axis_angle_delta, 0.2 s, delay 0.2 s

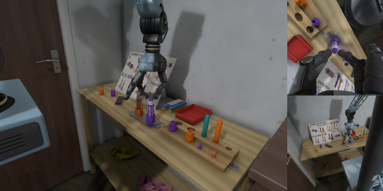R 585 -11 942, 0 0 -100, -76 66 1, 17, tips 0 -22 176, 30 104 173, 0 18 178, -30 100 175. Camera 134 -455 1179, 63 69 -36, 74 -67 1

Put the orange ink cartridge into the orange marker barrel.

position: 0.7 -4.8 2.6; rotation: -0.13 -0.15 0.98 1.0; gripper: 2.8; thumb: 0.0 -0.5 0.0; index: 0.0 1.9 -1.4; middle: 0.0 0.6 0.0; ring: 0.0 2.4 -1.6
